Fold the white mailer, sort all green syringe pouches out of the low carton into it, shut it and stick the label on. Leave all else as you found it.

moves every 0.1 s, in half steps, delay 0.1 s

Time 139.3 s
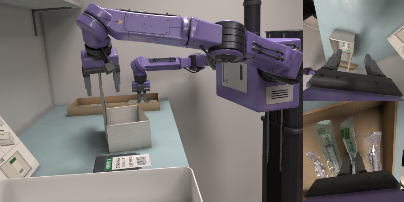C513 R480595655500599510600500498015e558544678 L460539470492586550402503479070e546508451

hold
hold
R500488500
R500470498
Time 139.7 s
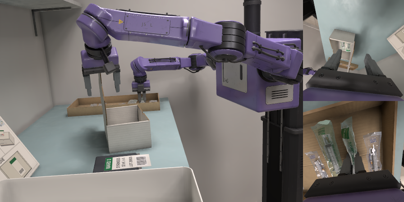C513 R480595655500599510600500498013e558544678 L460539470492586550402503479070e546508451

R500442496
R502418494500500500497
R502400494
R500392494
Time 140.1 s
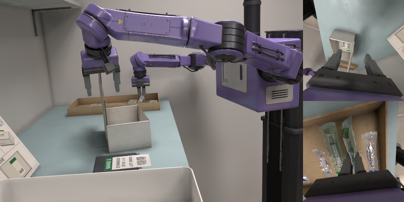C513 R480587655500599510600500498013e558543678 L460539470492586550402504479070e546508451

R500410496
R500446496
hold
R500498500
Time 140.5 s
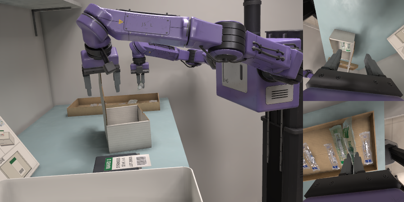C513 R480571654500599510600500498010e555537678 L460539470492586550402503479070e546508451

hold
hold
hold
hold
hold
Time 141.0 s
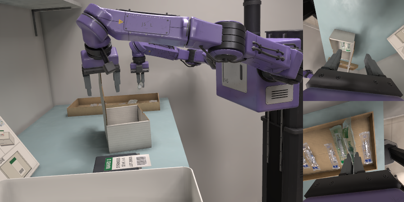C513 R480570654500599510600500498010e555537678 L460539470492586550402503479070e546508451

hold
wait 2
R495492456
R490486410
R485480376500498502500
